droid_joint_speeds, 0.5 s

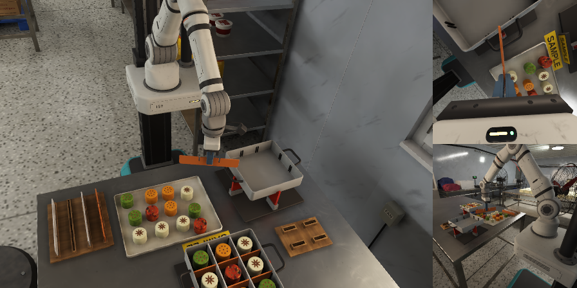R joints -3 32 103 0 45 -65, 593 25 170, 0 0 -100, 93 -37 0, 3. Torso joints 539. Base. Camera 1299 -291 933, -67 32 -67, 36 93 8

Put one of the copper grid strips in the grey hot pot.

[-0.50, 0.10, -0.18, 0.00, 0.08, -0.13, 1.00, 0.000, 0.000, 0.000, 0.000]
